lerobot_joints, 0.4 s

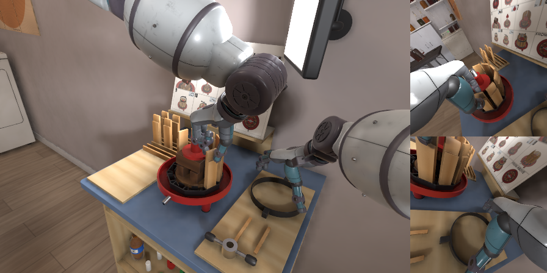R joints 87 31 -94 66 102 -39 -35, 833 -96 47, 0 0 -100, 51 86 0, 119, tips 22 -38 136, 30 153 137, 6 153 138. L joints 111 15 -118 94 78 -101 168, 682 48 179, 13 4 -99, -5 -100 -5, 8, tips 21 -38 153, 24 -77 154, 9 -55 82. Torso joints 534. Base. Camera 273 -244 489, 70 54 -47, 63 -78 5
{"right_j1.pos": 86.6, "right_j2.pos": 31.3, "right_j3.pos": -94.2, "right_j4.pos": 66.4, "right_j5.pos": 102.3, "right_j6.pos": -38.6, "right_j7.pos": -34.7, "right_grip.pos": 100, "right_thumb_x.pos": 21.6, "right_thumb_y.pos": -38.0, "right_thumb_z.pos": 136.2, "right_index_x.pos": 30.4, "right_index_y.pos": 153.0, "right_index_z.pos": 137.0, "right_middle_x.pos": 5.6, "right_middle_y.pos": 153.3, "right_middle_z.pos": 138.1, "left_j1.pos": 110.9, "left_j2.pos": 14.8, "left_j3.pos": -117.6, "left_j4.pos": 94.5, "left_j5.pos": 78.4, "left_j6.pos": -101.1, "left_j7.pos": 168.4, "left_grip.pos": 7, "left_thumb_x.pos": 21.3, "left_thumb_y.pos": -37.8, "left_thumb_z.pos": 153.1, "left_index_x.pos": 23.7, "left_index_y.pos": -76.7, "left_index_z.pos": 154.4, "left_middle_x.pos": 8.8, "left_middle_y.pos": -55.4, "left_middle_z.pos": 82.1, "t1.pos": 534.3, "forward.pos": 0.0, "left.pos": 0.0, "turn_left.pos": 0.0}

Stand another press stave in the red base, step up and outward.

{"right_j1.pos": 86.5, "right_j2.pos": 31.3, "right_j3.pos": -94.2, "right_j4.pos": 66.3, "right_j5.pos": 102.3, "right_j6.pos": -38.6, "right_j7.pos": -34.7, "right_grip.pos": 100, "right_thumb_x.pos": 21.6, "right_thumb_y.pos": -37.9, "right_thumb_z.pos": 136.2, "right_index_x.pos": 30.3, "right_index_y.pos": 153.1, "right_index_z.pos": 136.9, "right_middle_x.pos": 5.7, "right_middle_y.pos": 153.4, "right_middle_z.pos": 137.8, "left_j1.pos": 113.1, "left_j2.pos": 15.9, "left_j3.pos": -117.9, "left_j4.pos": 95.7, "left_j5.pos": 77.9, "left_j6.pos": -100.2, "left_j7.pos": 165.4, "left_grip.pos": 7, "left_thumb_x.pos": 21.3, "left_thumb_y.pos": -37.4, "left_thumb_z.pos": 153.1, "left_index_x.pos": 23.3, "left_index_y.pos": -78.9, "left_index_z.pos": 155.0, "left_middle_x.pos": 8.8, "left_middle_y.pos": -53.1, "left_middle_z.pos": 89.6, "t1.pos": 534.8, "forward.pos": 0.0, "left.pos": 0.1, "turn_left.pos": 0.0}
